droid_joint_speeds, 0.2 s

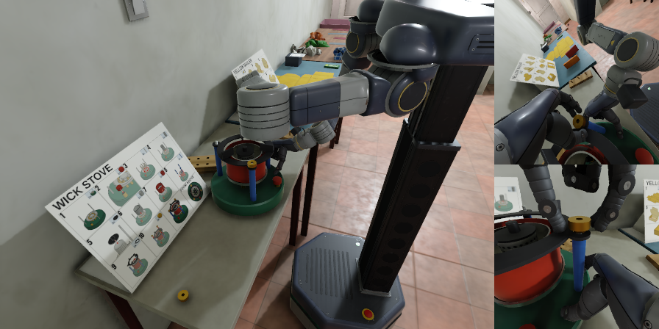R joints 59 22 -134 106 -38 -84 133, 378 -10 71, 44 42 -80, 75 -66 6, 76, tips 16 1 124, 23 92 126, 6 93 125, -10 41 66, -21 39 59. L joints 29 91 -102 100 112 -48 -40, 379 -17 210, 0 1 -100, 17 99 1, 32, tips 15 -23 125, 24 -71 126, 6 -70 125, -10 -40 64, -21 -39 58. Torso joints 631. Base. Camera 265 828 700, 18 -78 -59, -98 -20 -4

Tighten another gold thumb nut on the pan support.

[0.00, 0.00, 0.01, 0.01, 0.00, 0.00, -0.02, 0.20, 0.000, 0.000, 0.000, 0.000, 0.000, 0.000, 0.000, 0.000, 0.000, 0.000, 0.000, 0.000, 0.000, 0.000, 0.000, 0.01, 0.64, -0.53, 0.52, -0.66, 1.06, 1.90, 0.67, 0.000, 0.000, 0.000, 0.000, 0.000, 0.000, 0.000, 0.000, 0.000, 0.000, -0.001, 0.005, -0.001, 0.001, 0.006, -0.004, 0.000, 0.000, 0.00]
